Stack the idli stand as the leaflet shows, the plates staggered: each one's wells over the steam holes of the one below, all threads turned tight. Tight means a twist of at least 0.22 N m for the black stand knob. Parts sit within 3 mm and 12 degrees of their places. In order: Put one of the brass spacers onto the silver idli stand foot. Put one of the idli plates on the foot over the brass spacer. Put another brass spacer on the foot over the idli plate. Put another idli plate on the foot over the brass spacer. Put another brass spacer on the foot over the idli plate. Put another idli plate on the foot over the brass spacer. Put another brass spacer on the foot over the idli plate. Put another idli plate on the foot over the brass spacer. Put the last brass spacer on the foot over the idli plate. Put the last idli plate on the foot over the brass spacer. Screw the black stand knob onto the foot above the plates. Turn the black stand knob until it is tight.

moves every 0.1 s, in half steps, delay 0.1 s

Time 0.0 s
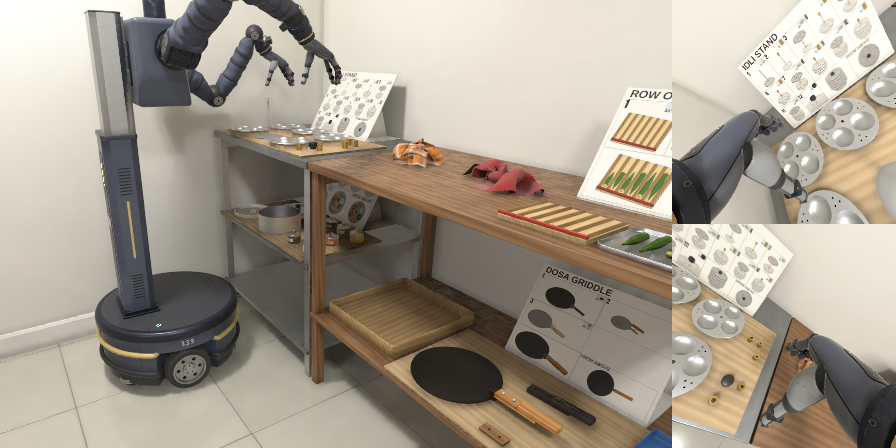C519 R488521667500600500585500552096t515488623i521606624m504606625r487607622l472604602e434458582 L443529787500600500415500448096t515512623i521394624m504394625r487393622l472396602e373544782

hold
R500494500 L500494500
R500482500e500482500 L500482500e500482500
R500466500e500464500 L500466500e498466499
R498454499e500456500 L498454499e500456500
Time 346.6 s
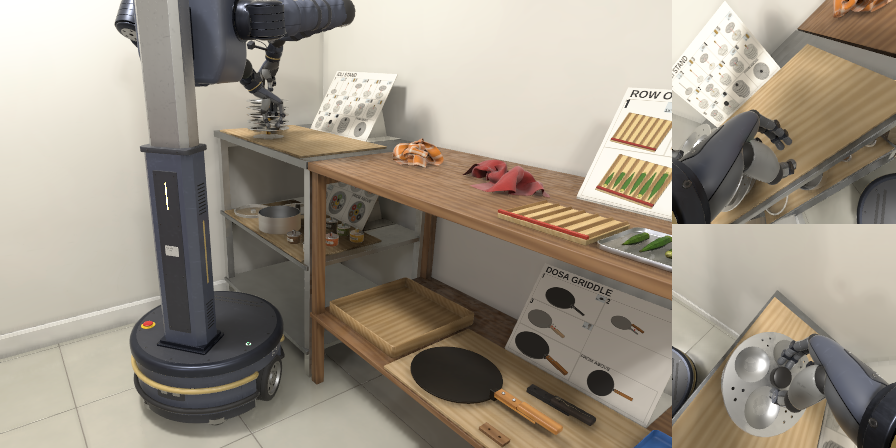C519 R434538743514598484437521575037t515521624i524573625m506572625r490540566l479539559e506466688 L445561695500600500414501449022t515472624i523435626m506435625r490460566l479461559e356522728

R497500497500406500500e500550506
R497500497500402500500
R501500496500398500500
R501500496500396500500
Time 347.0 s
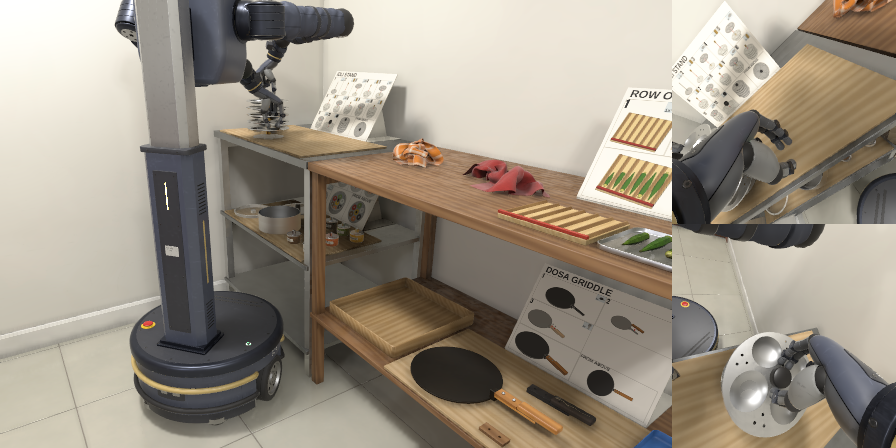C519 R434538743521598497403521514037t515521624i524573625m506572625r490540566l479539559e505474690 L445561695500600500414500449022t515472624i523435626m506435625r490460566l479461559e357522728

R499502497500410500500
R499500497500430500500
R501500498500454500500
hold
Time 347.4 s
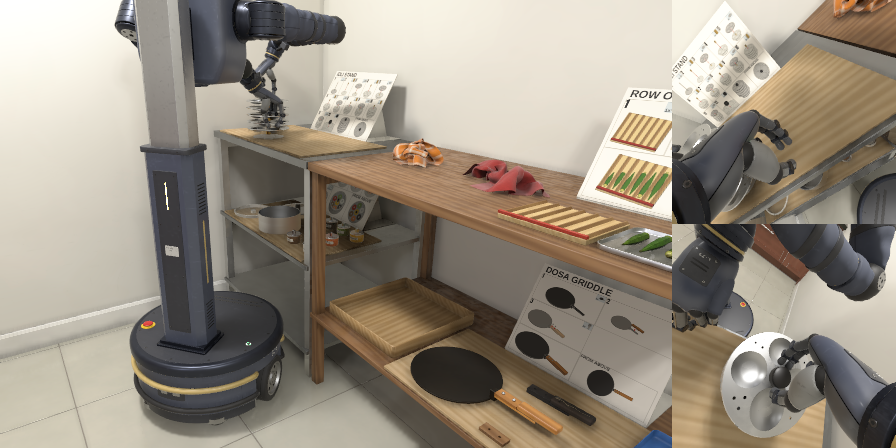C519 R434538743518598510413521456037t515521624i524573625m506572625r490540566l479539559e499480695 L445561695500600500414501449022t515472624i523435626m506435625r490460566l479461559e357522728

hold
hold
Rt500501500
Rt500505500i500495500m500496500
hold
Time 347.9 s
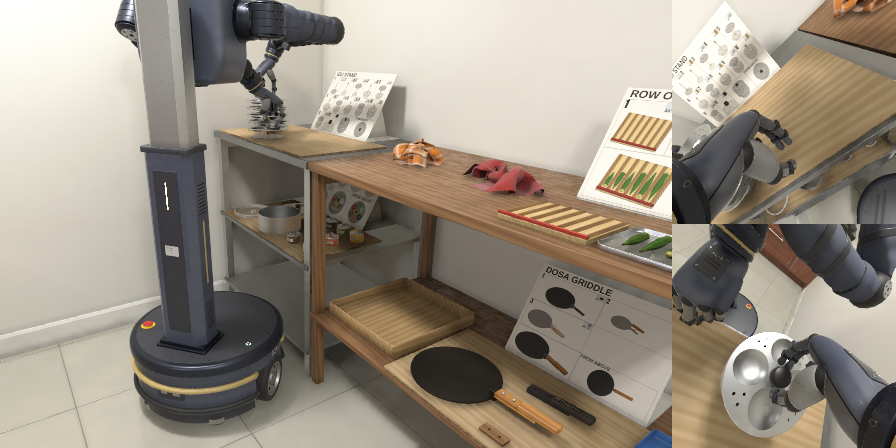C519 R434539743518598511415521452036t515521624i524573625m506572625r490540566l479539559e498480696 L445561695500600500414501449022t515472624i523435626m506435625r490460566l479461559e357522728

R500498500500504500500t499501500i500495500m500496500e499490502
R498498499500508500500t499499500i500495500m500496500
R498500499500524500500t500502500i500499500m500501500
R499500502500544500500t502518496i499494498m500495498r500500499l500501499
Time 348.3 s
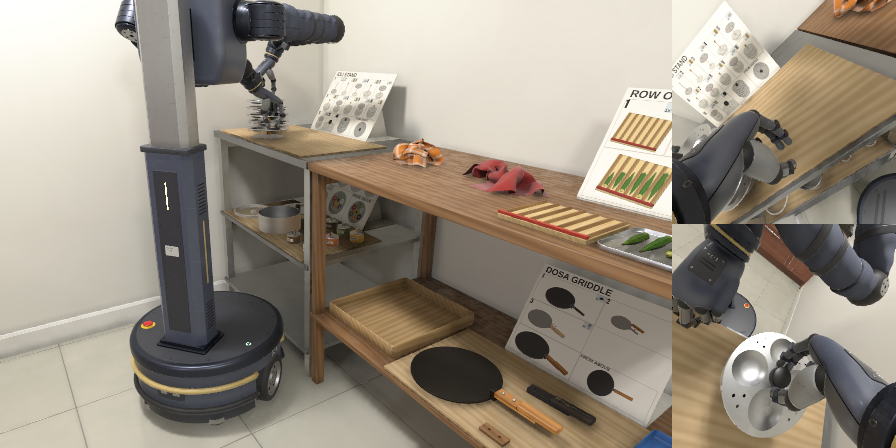C519 R434538743519598510412521457031t515522625i524568626m506568625r490540566l479539559e498479696 L445561695500600500414500449022t515472624i523435626m506435625r490460566l479461559e357522728

R501500503500570500500t504534489i498488496m500488495r500500497l501501498
R501500503500592500500t506541482i498482494m499482492l501500497e533480474
R499498502500598500500t506539483r500500497l501501497
R499498502500598500500i497481494m499482493r500500497
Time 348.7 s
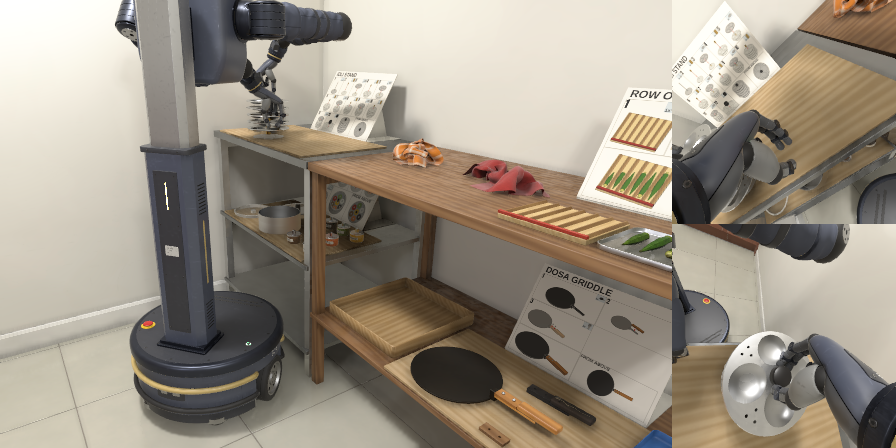C519 R434539743521598497403521512026t514527624i524567625m506568624r490540563l479539557e504477691 L446561695500600500414501449022t515472624i523435626m506435625r490460566l479461559e357522728

R499498502500596500500t506536485r500500497l500500498e515462484
R499498502501594498500t505532488i497484495m500485495r500500497l500500498
R499498502501594498500t505528490i498486496m500487496l500500498e498480499
R501498503501594498500t505525491i498487496m500488496r500501497l500501498e493502506
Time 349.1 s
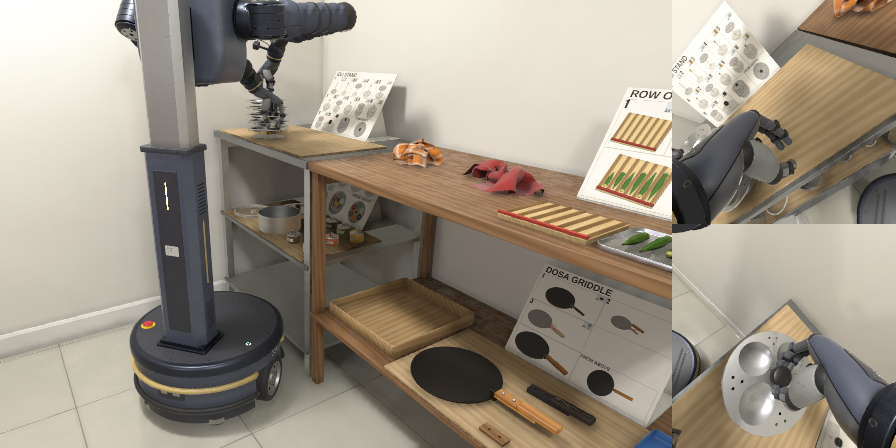C519 R434539743514598484435521573026t514526624i524567625m506567625r490540560l479540554e507470688 L445561695500600500414500449022t515472624i523435626m506435625r490460566l479461559e356522728

R502500501500596500500t505523493i498489497m500489496l500501498
R502500501500600500500t504521494m500490497r500501498
R502498501499604497500t504520494i498490497m500491497l500501499
R502498501499604497500r499501499l500501499e460492532
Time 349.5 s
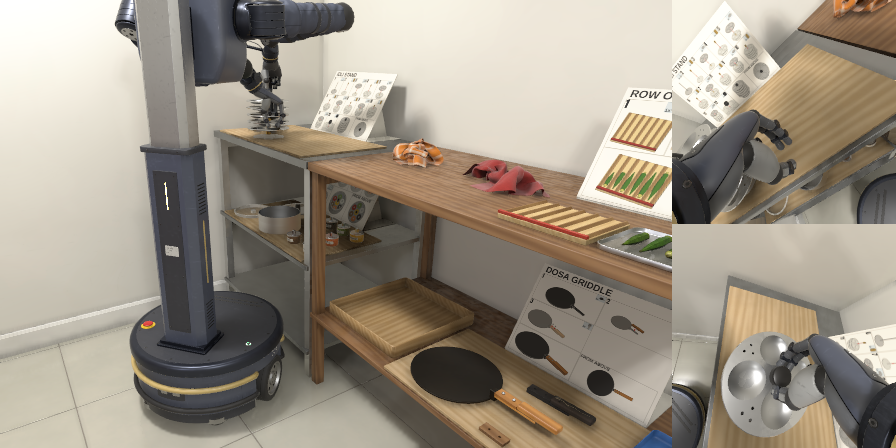C519 R435539743499598479502521598026t515526624i524567625m506567625r490541557l478541552e505470689 L446561695500600500414500449022t515472624i523435626m506435625r490460566l479461559e356522728

R503500499499604497500t503522494m500490497
R503498499499604497500t504525492i498488497m500489496r500501499e450494534
R501498498498602499500t504528490i498486496m500487495r500501499e449488532
R501500496498602499500
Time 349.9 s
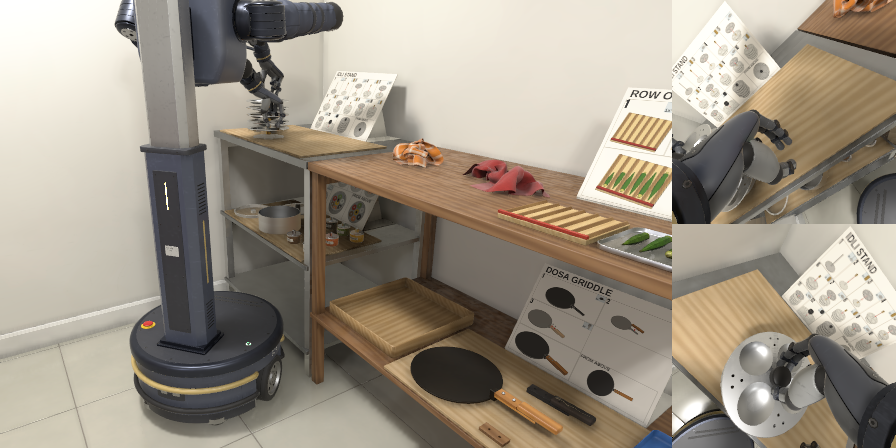C519 R435539743485598486570521568026t515526624i523567625m506567625r490542556l478542551e496469696 L445561695500600500414501449022t515472624i523435626m506435625r490460566l479461559e356522728

R501498496499604497500
R501498496498604499500t505527491m500488496e459516523
R500498496498594499500
R500498496498574499500
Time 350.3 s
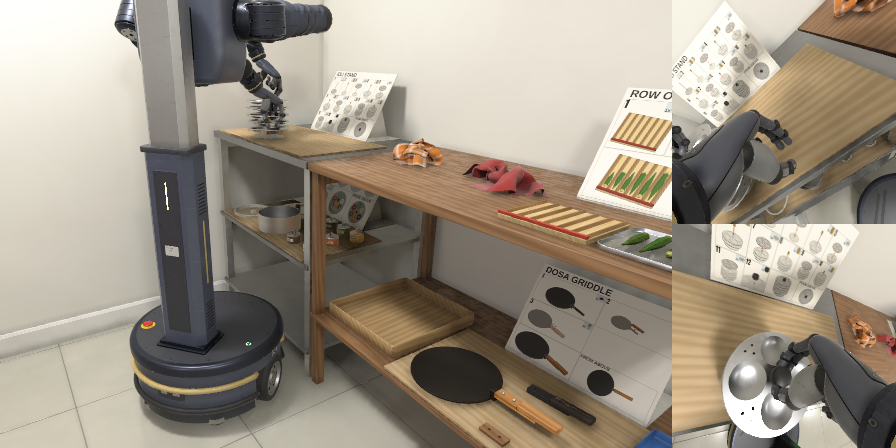C519 R435539743479598501598521499026t515526624i524567625m506567625r490543556l478542551e487471702 L445561695500600500414501449022t515472624i523435626m506435625r490460566l479461559e356522728

R499498497497548501500t505525492i498488497m500489496e484498507
R501498498497522501500
Rt504524492
R500498500500500500500t504523493
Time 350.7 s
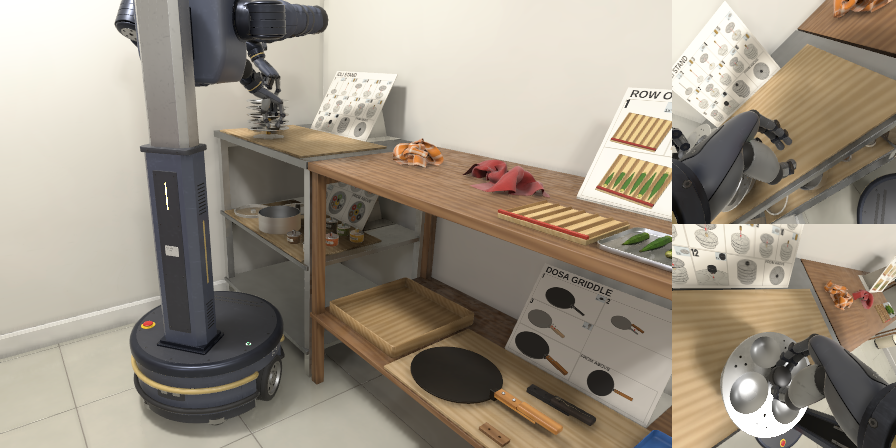C519 R435539743481598506593520470026t515526624i524567625m506567625r490543556l478542551e483471703 L445561695500600500414501449022t515472624i523435626m506435625r490460566l479461559e356522728

Ri498489497m500490497
Rt502512497i499494498m500495498
R500500500499498502500t501500500i501500500m500499500
R500500500499486502500t500499500i500501500m500501500
R500498500500464500500t500498500i500503500m500502500
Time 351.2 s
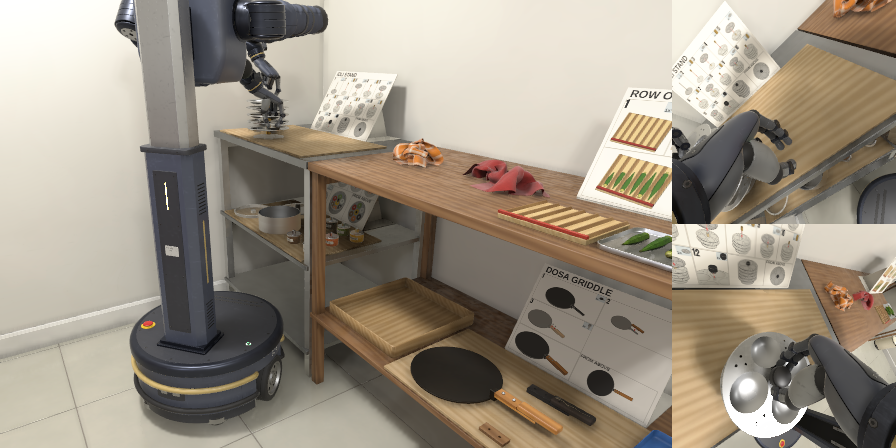C519 R435539743480598505594520472029t515524625i524568625m506568625r490543556l478542551e483471703 L445561695500600500414501449022t515472624i523435626m506435625r490460566l479461559e356522728

R501500503500438500500t500497500i499504500m500504500
R499500504500414500500t500495500i500504500m500505500r500499502l500499501e527478485
R499500502500400500500t500497500i500502500m500503500r500497503l501497503
R499500502500396500500t500499500r500498506l500499504
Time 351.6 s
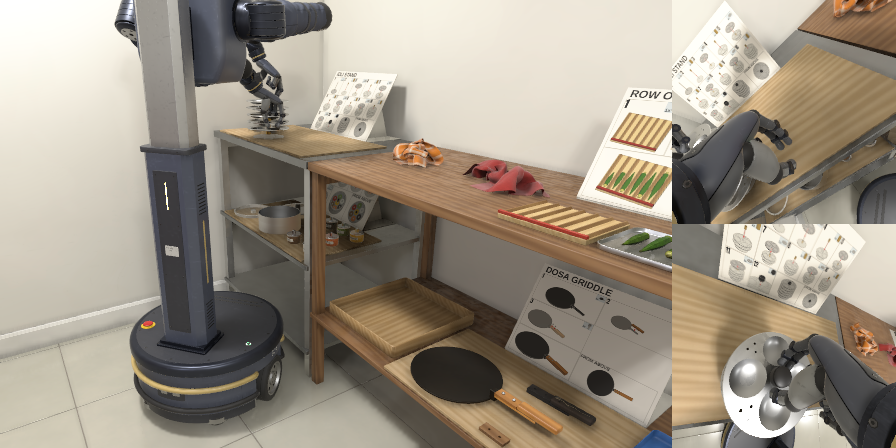C519 R435539743480598495595520524038t515520625i524573625m506573625r490542557l478541551e487469702 L445561695500600500414500449022t515472624i523435626m506435625r490460566l479461559e356522728

R499500502499396502500m501500500r500499504l500499503e545488472
R497500503499396502500l500501504
R497498503500394500500r500500502l501499504
R496500500500394500500r500500502l501499504e545498468
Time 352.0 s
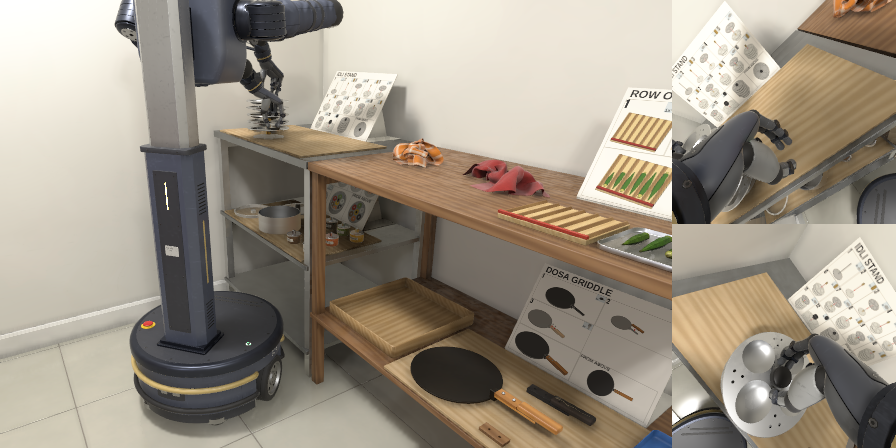C519 R434539743490598481548521585038t515520625i524573625m506573625r490540562l478540556e496466696 L445561695500600500414501449022t515472624i523435626m506435625r490460566l479461559e356522728

R496500499500396500500r500500502
R496500499499400502500r500500502
R496500499499402502500r500500502e525510480
R498500499499406502500r500500502
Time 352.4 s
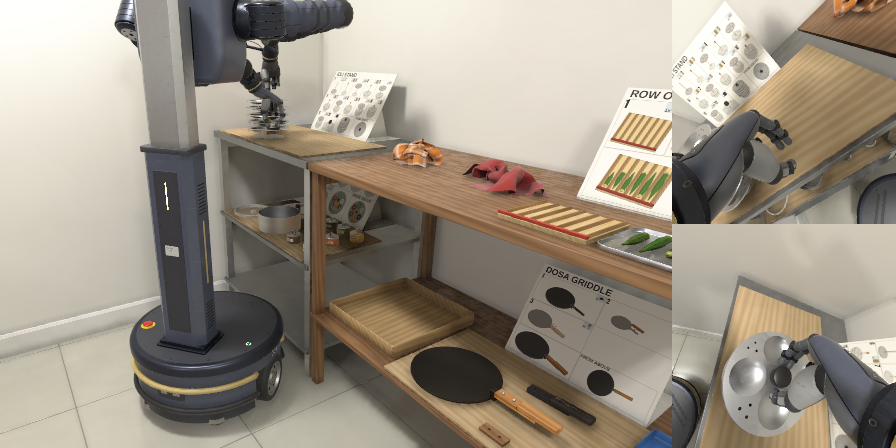C519 R434539743506598480474521594038t515520625i524573625m507573625r490540564l479539559e505467690 L445561695500600500414501449022t515472624i523435626m506435625r490460566l479461559e356522728

R498500499499408502500
R496500499499408502500
R497500497500408500500
R499500497500406500500e486524514
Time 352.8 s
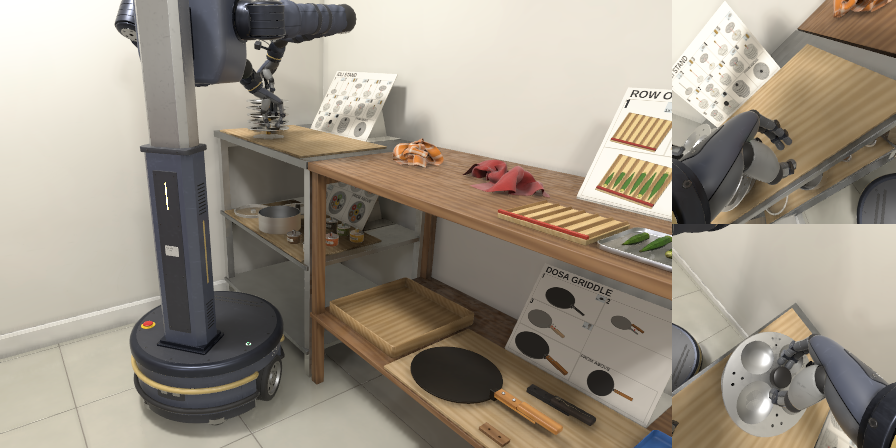C519 R434538743518598488419521554038t515520625i524573625m507573625r490540566l479539559e507471688 L445561695500600500414501449022t515472624i523435626m506435625r490460566l479461559e356522728

R499500497499402502500
R499500497499412502500
R499500497500430500500
R499500497500458500500
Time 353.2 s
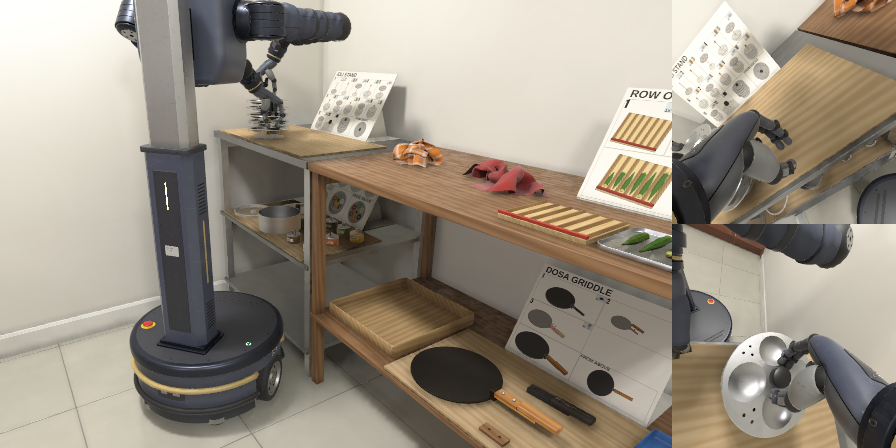C519 R434539743521598502403521491038t515520625i524573625m507573625r490540566l479539559e503477692 L445561695500600500414500449022t515472624i523435626m506435625r490460566l479461559e357522728

R501500498500484500500
hold
hold
hold
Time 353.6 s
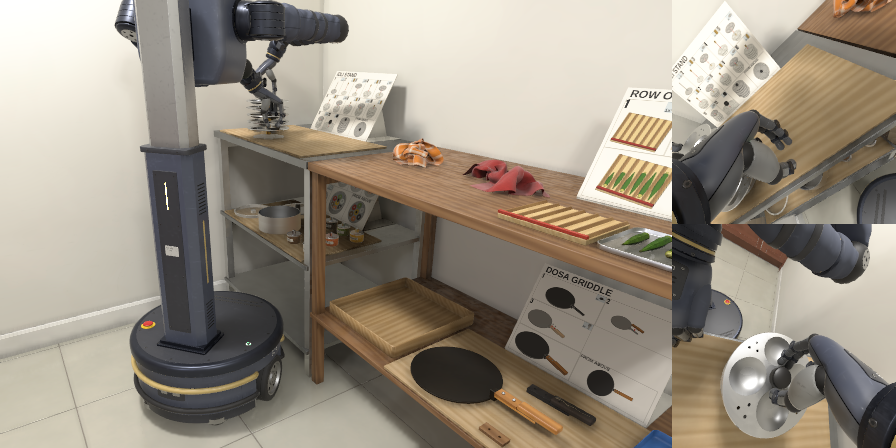C519 R434539743520598504404521479038t515520625i524573625m507573625r490540566l479539559e501479693 L445561695500600500414501449022t515472624i523435626m506435625r490460566l479461559e357522728

hold
Rt500507500i500494500m500494500
Rt500513500i500488500m500488500
R500500500500502500500t500509500i500491500m500491500
R500500500500506500500t500511497i499498499m499497498r500500499l500500499
R502502501500516500500t502527490i498492496m499491494r500500497l500500498e506490496
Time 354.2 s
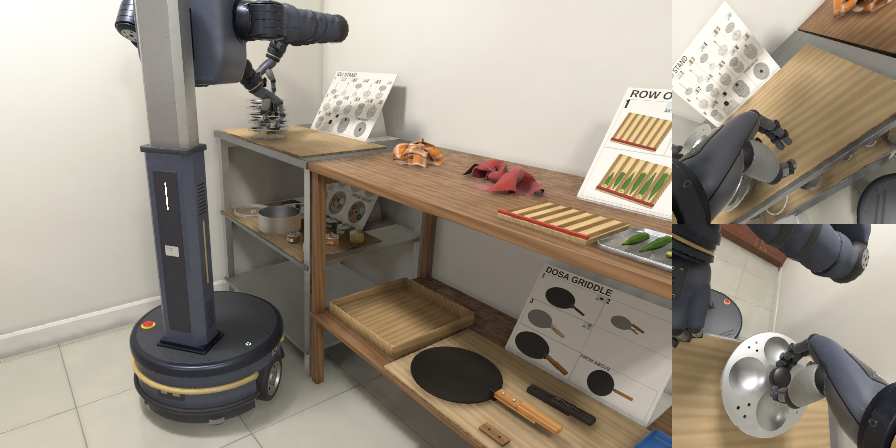C519 R434538743520598504404521480028t515524626i524566626m507568626r490540566l479539559e501479693 L445561695500600500414501449022t515472624i523435626m506435625r490460566l479461559e357522728

R501502503500528500500t504540482i497485493m499484491l501500497
R499502502500546500500i498483494r500500497
R497504503501560498500t505538483i497480494m499481493r500500497l501501497
R497508503501566498500t506538483
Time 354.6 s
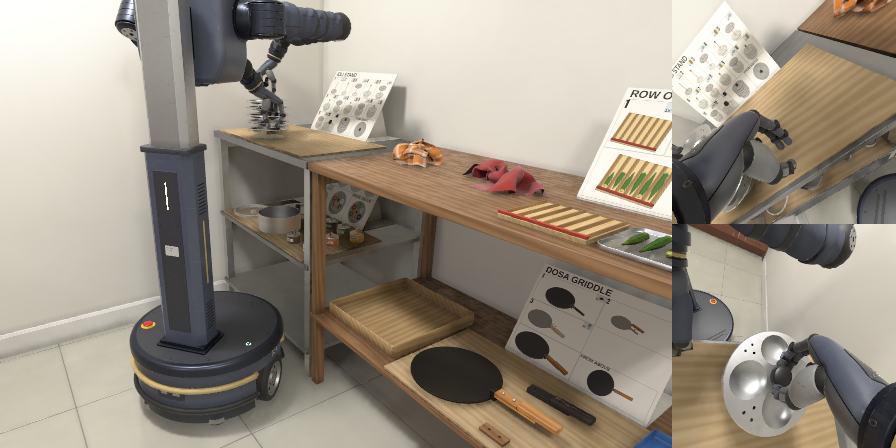C519 R435539743521598499402521501025t514527624i524567625m506568624r490540563l479539557e504477691 L446561695500600500414500449022t515472624i523435626m506435625r490460566l479461559e356522728

R499510504500566500500i497481494r500500497l500500498e513480488
R500510504500566500500t507540482r500501497l500500498e511474489
R502510505501566498500e505472493
R503510503501556498500r500501498l500501498
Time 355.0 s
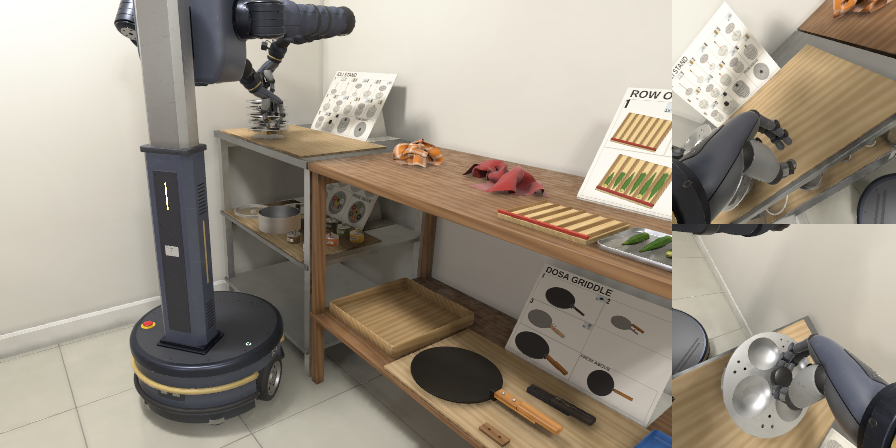C519 R434539743518598490415520548025t513526624i524566625m505567624r490540559l479540554e507472688 L445561695500600501414501449022t515472624i523435626m506435625r490460566l479461559e356522728

R501510503501540498500
R501510503498522499500
R501510503498508499500t508540482r500501499l500501499
hold
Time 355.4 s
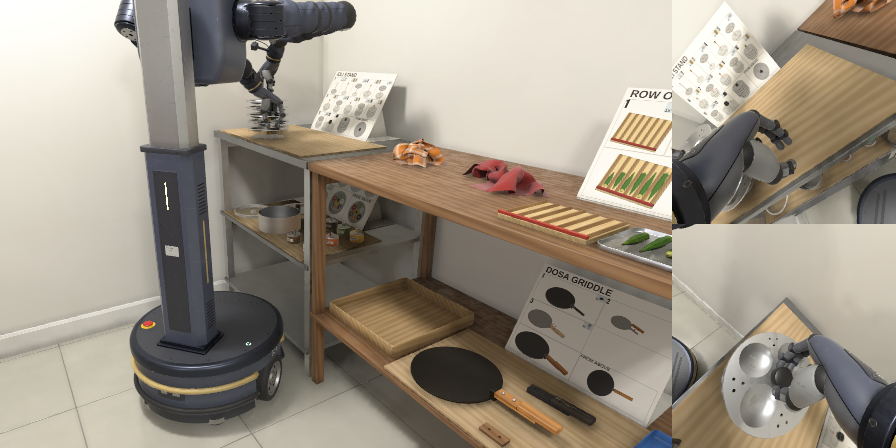C519 R434539743514598485433520572025t512526624i524565625m505567624r490541558l479541552e507469688 L445561695500600501414501449022t515472624i523435626m506435625r490460566l479461559e356522728

hold
R501510503499510497500r499501499
R503510503499520497500
R503512503498530499500
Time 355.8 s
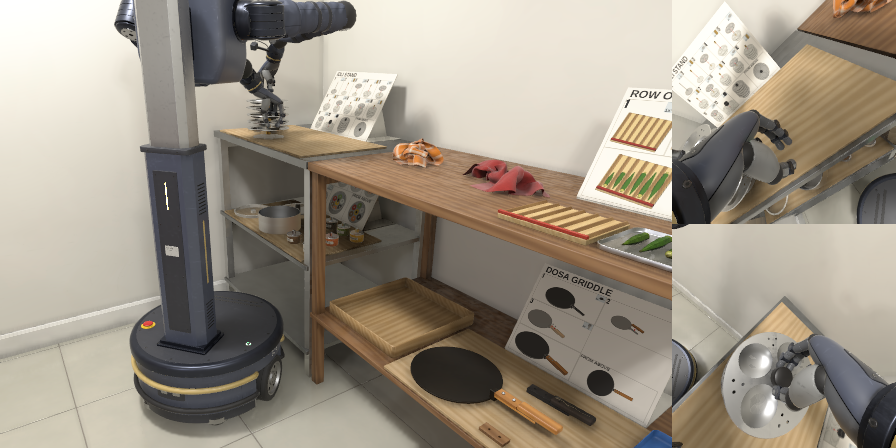C519 R434539743513598485436520574025t513526624i524565625m505567624r490542557l478541551e507469688 L445561695500600501414501449022t515472624i523435626m506435625r490460566l479461559e356522728

R503510503498538499500
R503510503499542497500
R503512503499540497500
R504510501499534497500t510540482
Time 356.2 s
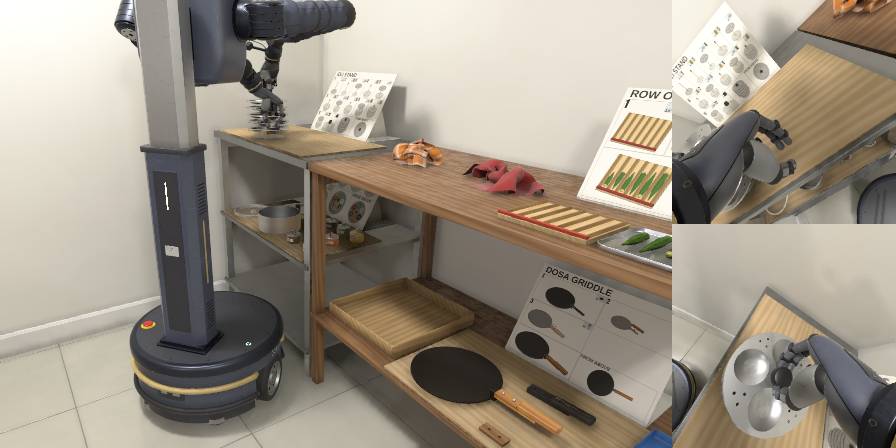C519 R434539743508598482458520588025t513526624i524565625m505567624r490542556l478542551e506468688 L445561695500600501414501449022t515472624i523435626m506435625r490460566l479461559e356522728

R504510501498526499500e491494507
R504510501496514499500
hold
R502510501499502497500
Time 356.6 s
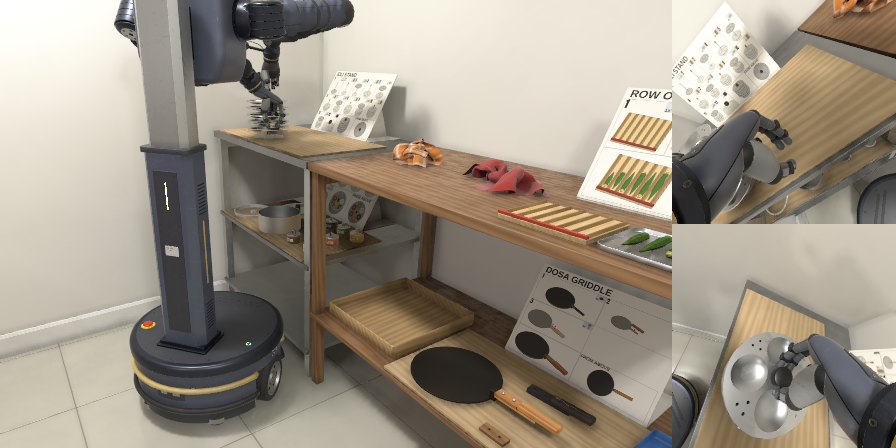C519 R434539743505598481475520595025t513526624i524565625m505567624r490542556l478542551e505466689 L445561695500600501414501449022t515472624i523435626m506435625r490460566l479461559e356522728

hold
hold
R504512501498510499500
R504514501498522499500
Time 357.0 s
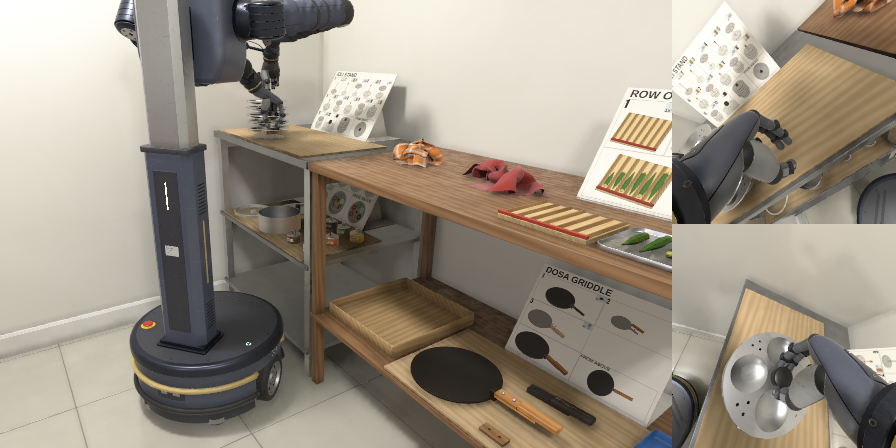C519 R434539743505598481475520595025t513526624i524565625m505567624r490542556l478542551e505466689 L445561695500600500414501449022t515472624i523435626m506435625r490460566l479461559e356522728

R504514501497532497500
R504514501497538497500t510541481m501484494
R504514500496542499500
R504514500498540499500
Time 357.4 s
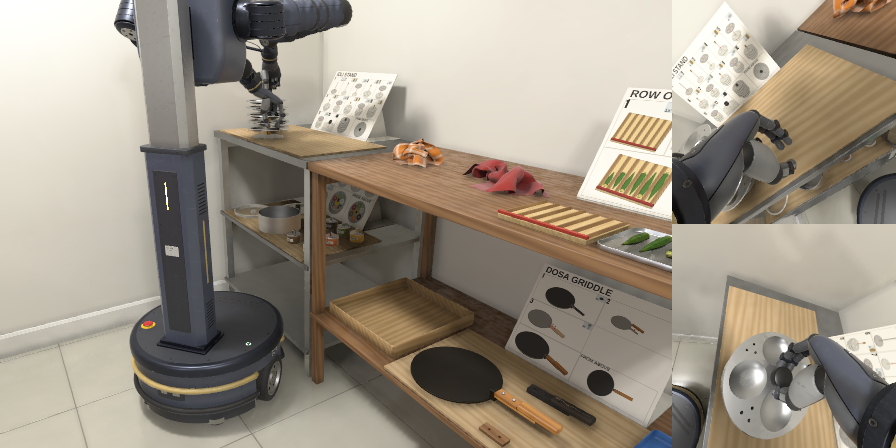C519 R434539743501598480496520598025t514526624i524565625m505567624r490542556l478542551e504466690 L445561695500600501414501449022t515472624i523435626m506435625r490460566l479461559e356522728

R503514499498534499500
R503514499496526499500e485498511
R503514499496516499500
hold
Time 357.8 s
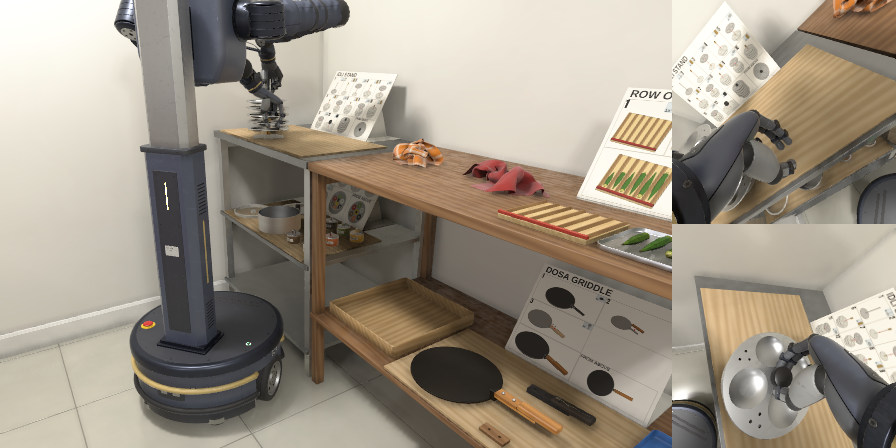C519 R434539744495598481520520596025t513526624i524565625m507567624r490542556l478542551e501466692 L445561695500600501414501449022t515472624i523435626m506435625r490460566l479461559e356522728

hold
R503514499496510499500t513541481m498482493
R503514499496520499500
R503514499496530499500
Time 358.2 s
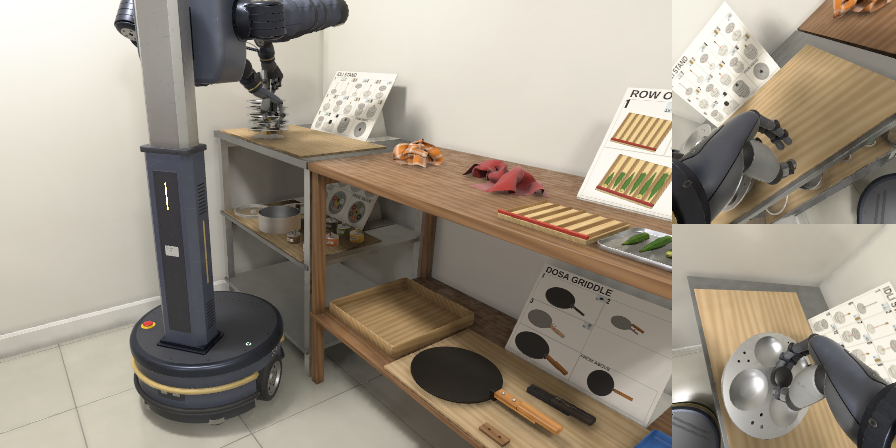C519 R434539744494598481525520595025t513526624i524565625m507567624r490542556l478542551e501466693 L445561695500600501414501449022t515472624i523435626m506435625r490460566l479461559e356522728

R503514499496536499500
R503514499496532499500
R503514499496524499500
R503514499496514499500
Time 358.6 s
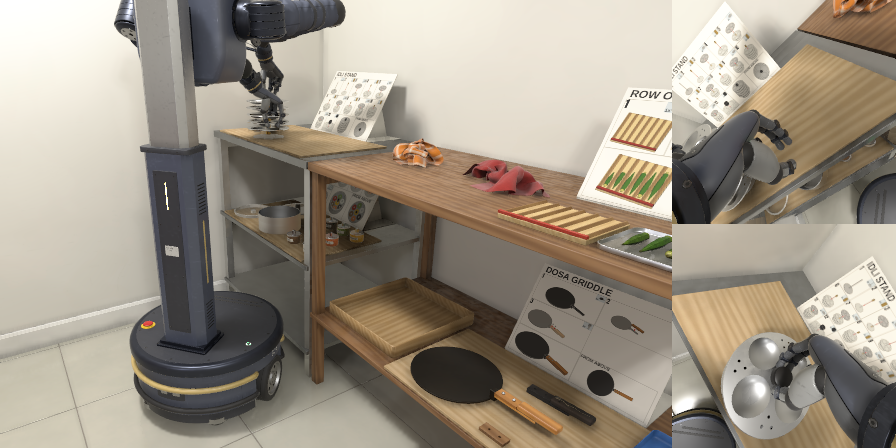C519 R434539744490598483546520587025t514526624i524565625m505567624r490542556l478542551e498466695 L445561695500600501414501449022t515472624i523435626m506435625r490460566l479461559e356522728

hold
hold
R503512499498512499500i497481494m500484494
R503512499498522499500
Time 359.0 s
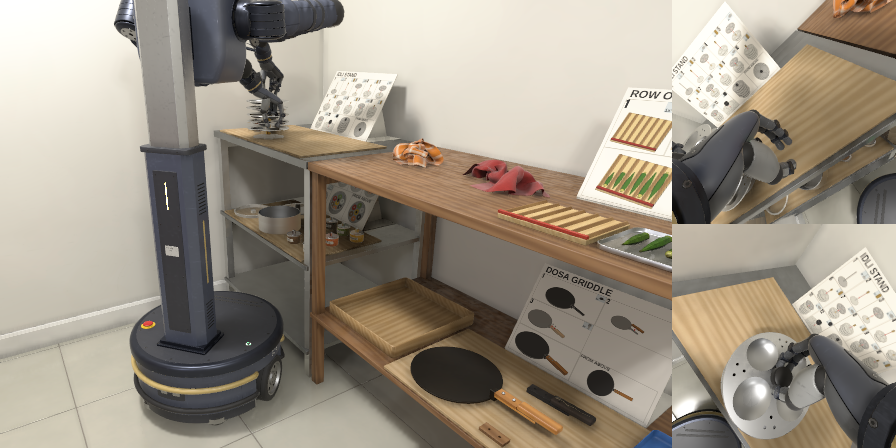C519 R434539744489598483550520584025t514526624i524565625m505567624r490542556l478542551e497466695 L445561695500600501414501449022t515472624i523435626m506435625r490460566l479461559e356522728

R503514499496530499500e482504512
R503514499496536500500e480504514
R503512499496532499500
R503512499496526499500
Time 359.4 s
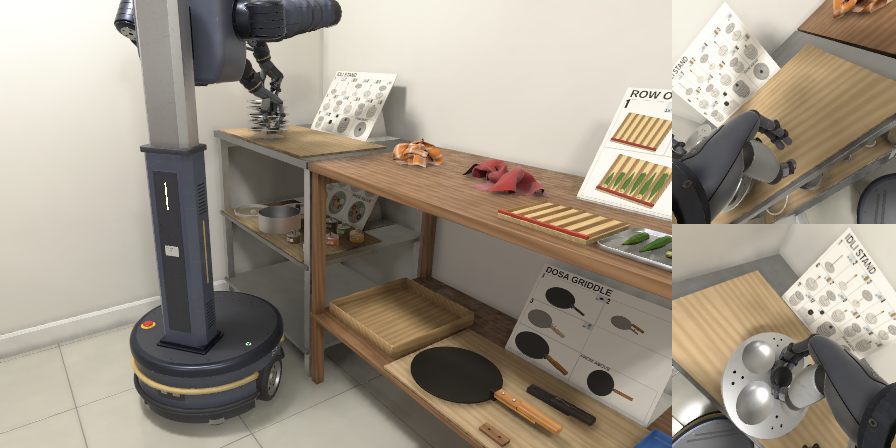C519 R434539744486598486566520572025t514526624i525565625m506567624r490542556l478542551e495466697 L445561695500600501414501449022t515472624i523435626m506435625r490460566l479461559e356521728

hold
hold
hold
R501514498496512500500t512541481i496481493
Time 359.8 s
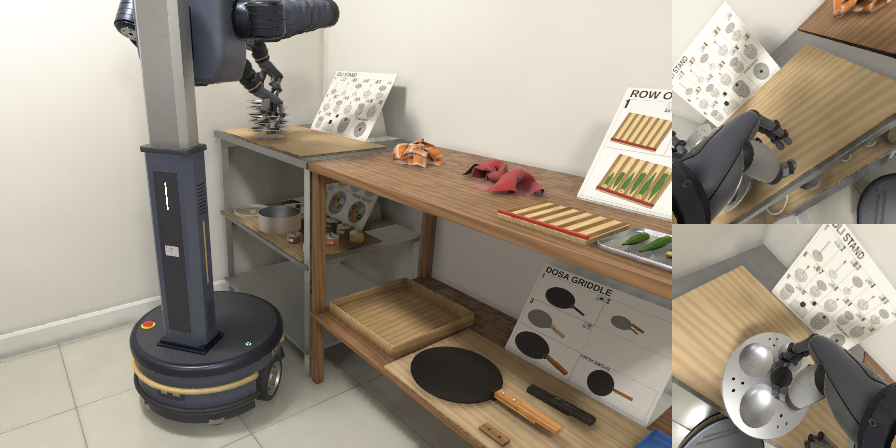C519 R434539744485598488574519565025t514526624i525565625m506567624r490542556l478542551e493466698 L445561695500600500414501449022t515472624i523435626m506435625r490460566l479461559e356522728

R501514498496522500500
R503514497497530501500
R501514496498536499500
R501514496496534499500
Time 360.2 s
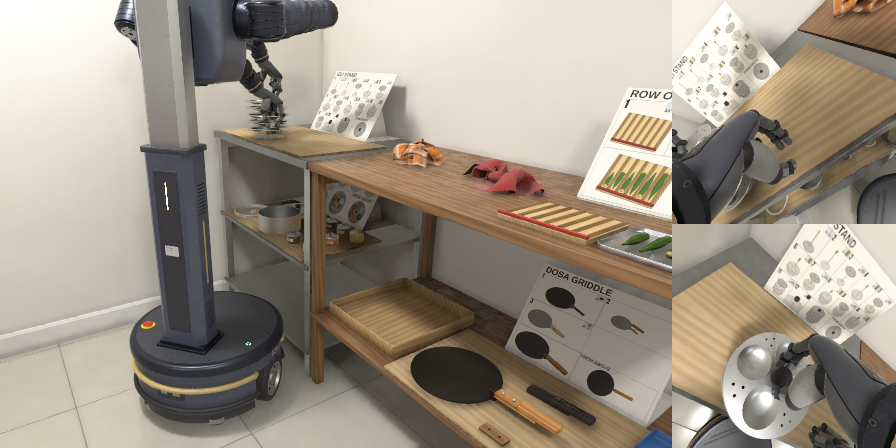C519 R435539744483598490582520554025t514526624i524565625m506567624r490542556l478542551e492467699 L445561695500600500414501449022t515472624i523435626m506435625r490460566l479461559e356522728

R501514496496526500500
R501514496496514500500t513541480
R501514498496506500500
hold
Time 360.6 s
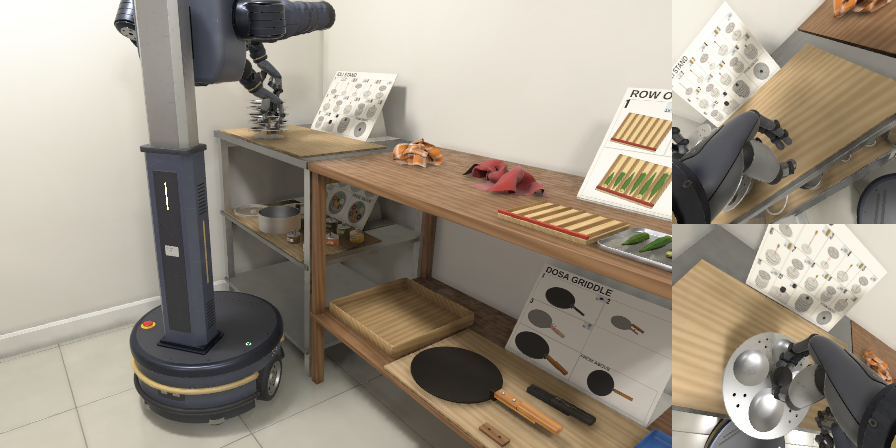C519 R435539744481598494590520539025t514526624i524565625m506567624r490542556l478542551e490468700 L445561695500600500414501449022t515472624i523435626m506435625r490460566l479461559e356522728

hold
R501514498496510500500e495500502
R501514496496522500500
R501514496497532501500
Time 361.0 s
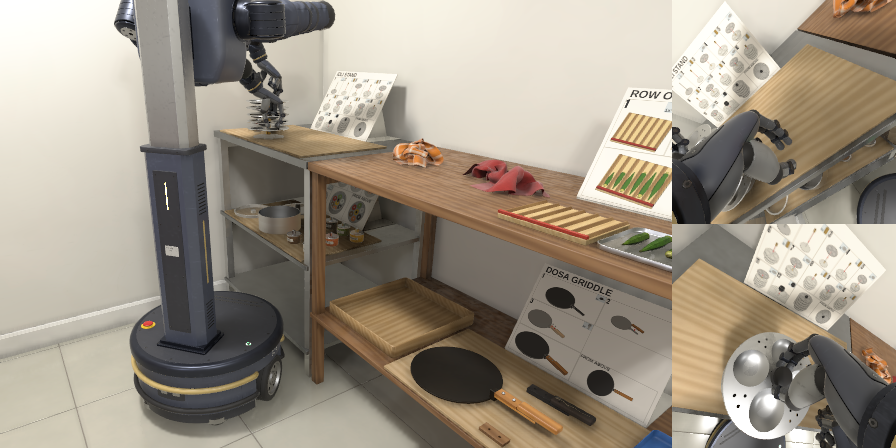C519 R435539744481598494591520536025t514526624i524565625m506567624r490542556l478542551e489468700 L445561695500600500414501449022t515472624i523435626m506435625r490460566l479461559e356522728

R501514496497536501500
R501514496496532500500
R501512496496526500500
R501512496496516500500t517541480i496481492
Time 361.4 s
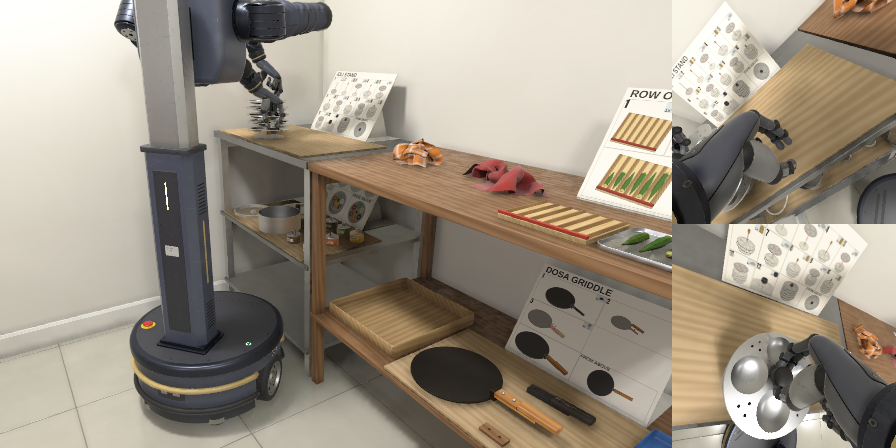C519 R435539744480598499597520515024t511526624i524565625m506567624r490542556l478542551e487469702 L445561695500600500414501449022t515472624i523435626m506435625r490460566l479461559e356522728

hold
hold
hold
R501508496497498501500t510522493i498490497m500491497
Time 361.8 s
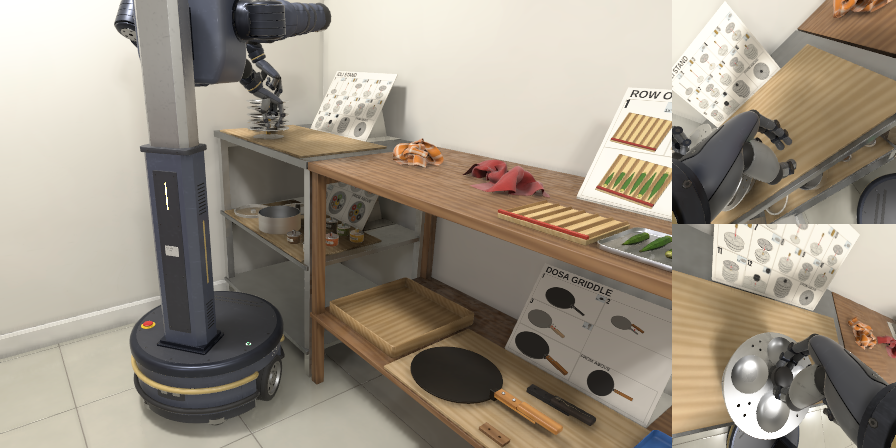C519 R435539744480598500598520509025t512527624i524565624m506568624r490542556l478542551e486470702 L445561695500600500414501449022t515472624i523435626m506435625r490460566l479461559e356522728

R501504496497496501500t499500500i500500501m500499500
R501502498497496501500t500499500i500501500m500501500
R499502497497496501500t500498500i500503500m500503500
R499502497497496501500t501498500i500504500m500504500
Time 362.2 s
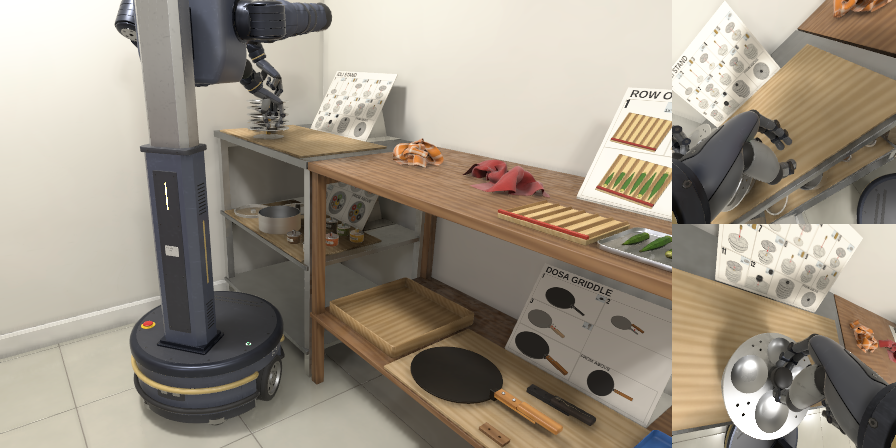C519 R435539744480598498597520512029t511524624i525567625m506569625r490542556l478542551e487469702 L445561695500600500414500449022t515472624i523435626m506435625r490460566l479461559e356522728

R499500497t502492499i500508500m500508500r500499502l500499502
R501500498500498500500t502489500i500514500m500510500r501497503l500499504
R500500500500496500500t502492500i499513500m500506500r500499506l500499503
Rt502497500i499505500m500504501r500499504l501498503
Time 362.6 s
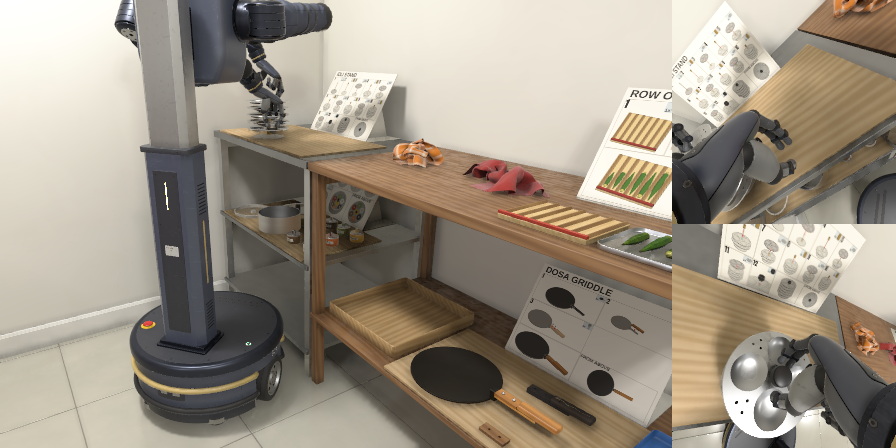C519 R435539743480598497597520514047t513515624i525578625m506577624r490540559l478540554e487469702 L445561695500600500414501449022t515472624i523435626m506435625r490460566l479461559e356522728

R500498500500498500500t501500500i499499500m500503501l501498503
R500484500m501503501r500500502l501499503
R500466500500502500500m501503501r500500502
R500450500500504500500m500500501r500500502l500500502
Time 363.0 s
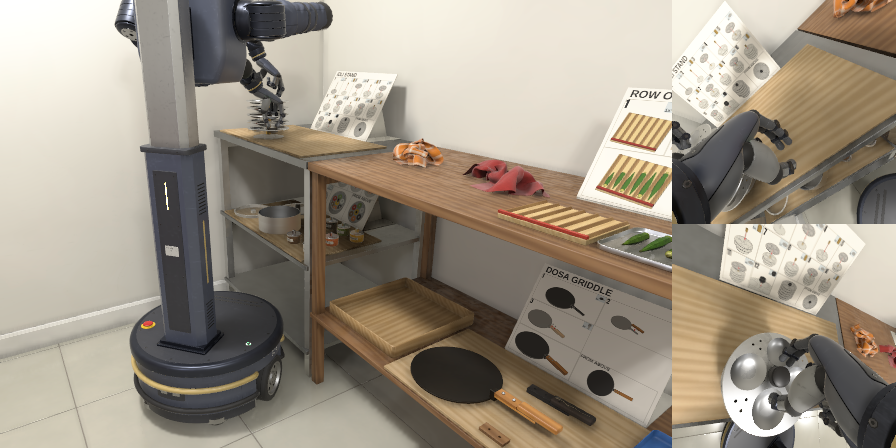C519 R435537743480598497597520516051t514514624i524580625m506580625r490540563l479539557e487469701 L445561695500600500414500449022t515472624i523435626m506435625r490460566l479461559e356522728

R505446498500504500500m500499500r500500502e503462493
R527452491r500500502e519446479
R554464482498502499500e541454466
R575474478e560474457
